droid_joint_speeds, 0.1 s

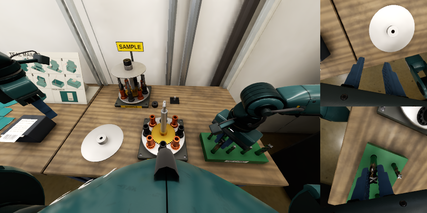R joints 118 59 -122 140 -87 75 -48, 292 -211 117, -1 0 -100, 83 56 -1, 16. L joints 142 86 -122 124 -76 105 9, 320 371 230, 0 0 -100, -50 -87 0, 36. Torso joints 408. Base. Camera 110 3 487, 69 3 -72, 4 -100 0

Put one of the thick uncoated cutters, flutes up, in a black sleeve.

[0.35, -0.33, 0.33, -0.17, 0.76, 0.17, 0.13, 1.00, 0.00, 0.00, 0.00, -0.01, -0.01, 0.00, -0.02, 0.67, -0.001, 0.000, 0.000, 0.00]
